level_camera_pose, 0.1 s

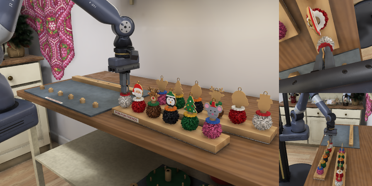R -60 252 885, -1 100 0, -71 -1 -70, 2. Base. Camera 348, -1 29 96, 100 3 0
R485563471499600500429499430002 B500500500

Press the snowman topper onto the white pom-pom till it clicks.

R485563471499600500429499430000
